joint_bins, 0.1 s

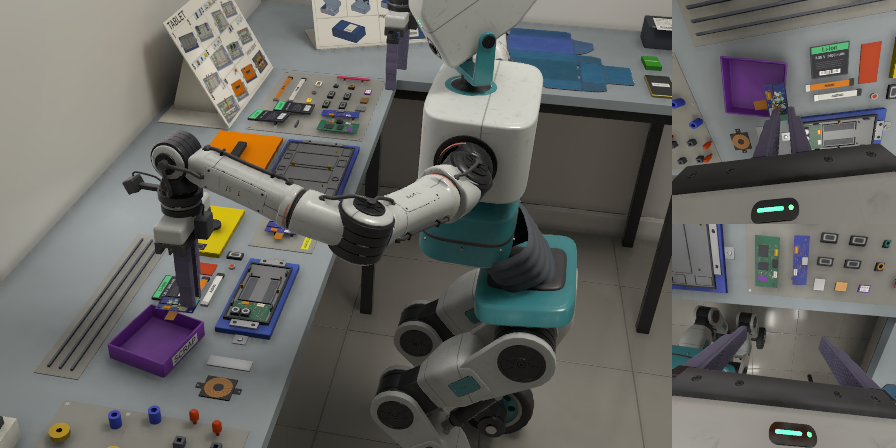R joints 158 79 -120 122 -59 115 -134, 285 -360 964, 0 0 -100, 0 -100 0, 128. L joints 120 70 -106 76 95 -105 9, 448 525 894, -2 4 -100, 7 -100 -4, 15. Torso joints 196. Base. Camera -58 1503 1726, 21 -82 -54, -96 -26 2

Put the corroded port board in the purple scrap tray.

128 128 128 128 128 128 128 255 125 126 128 117 128 130 120 0 128 128 128 128
